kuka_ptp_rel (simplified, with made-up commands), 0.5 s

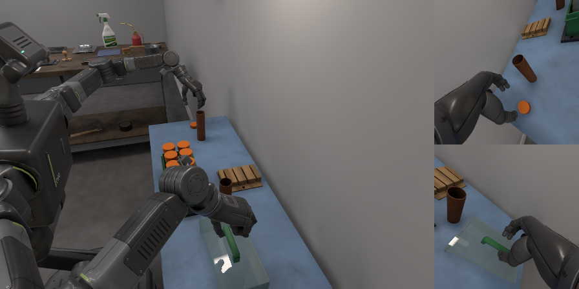R joints 101 67 -81 111 -110 74 -136, 530 -304 137, 0 -1 -100, 100 3 0, 34, tips 15 22 124, 24 71 125, 6 71 125, -10 40 66, -21 39 60. L joints 110 67 -95 75 113 -65 -35, 568 416 129, 0 0 -100, -77 64 0, 57, tips 15 -11 125, 24 -83 125, 7 -83 125, -10 -40 66, -21 -39 60. Torso joints 192. Base. Camera 398 -667 659, 21 79 -57, 97 -26 0

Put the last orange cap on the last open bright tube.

R: GRIP(34.1)
L: PTP_REL {A1 -6.77, A2 0.50, A3 -1.85, A4 -0.34, A5 1.86, A6 8.01, A7 -4.30}
L: GRIP(57.7)
